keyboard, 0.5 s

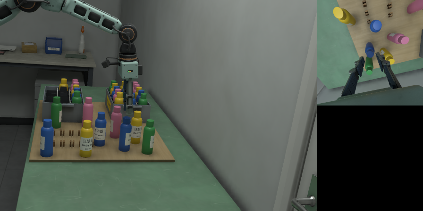R -69 423 1390, 9 100 3, -24 -1 97, 44. Base. Camera 609, 3 28 96, 99 -11 0

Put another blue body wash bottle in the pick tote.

> f32 w1
